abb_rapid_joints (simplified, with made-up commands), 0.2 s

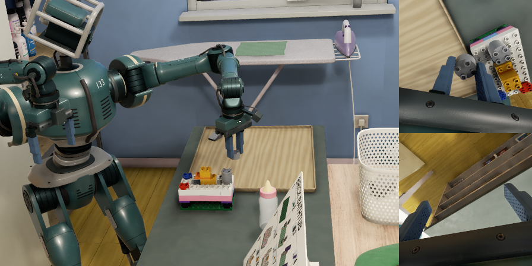R joints -31 139 51 93 130 -94 18, 433 -250 325, 1 0 -100, -35 94 -1, 110. L joints 107 53 -104 92 -80 90 43, 493 294 148, -1 0 -100, 8 -100 -1, 31. Torso joints 367. Base. Camera 1776 -778 945, -74 54 -40, 62 78 -7
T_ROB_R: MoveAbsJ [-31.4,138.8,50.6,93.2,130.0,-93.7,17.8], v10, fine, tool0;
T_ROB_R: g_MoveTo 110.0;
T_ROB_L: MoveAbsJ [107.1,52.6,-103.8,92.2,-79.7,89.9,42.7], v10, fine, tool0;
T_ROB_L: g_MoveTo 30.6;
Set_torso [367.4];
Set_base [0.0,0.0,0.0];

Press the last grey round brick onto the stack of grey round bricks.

T_ROB_R: MoveAbsJ [-31.4,138.8,50.6,93.2,130.0,-93.6,17.8], v10, fine, tool0;
T_ROB_L: MoveAbsJ [106.3,46.5,-102.3,90.4,-78.9,90.0,43.1], v300, fine, tool0;
T_ROB_L: g_MoveTo 18.1;
